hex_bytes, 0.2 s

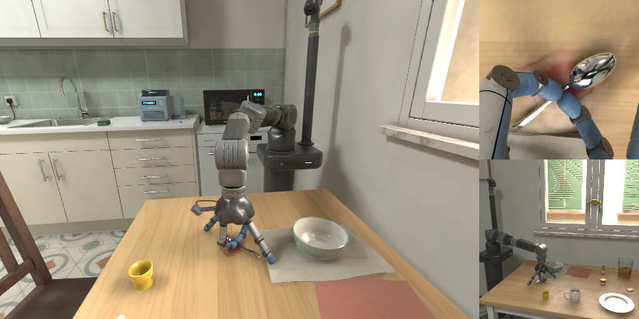R -18 401 504, 1 100 -1, 62 0 79, 0, tips 0 -7 133, 109 0 134, 0 8 133, -109 0 134. Camera 401, -1 30 95, 100 2 0

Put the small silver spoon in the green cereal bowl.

800800800800800800FF3800800800800800800800800800800800800
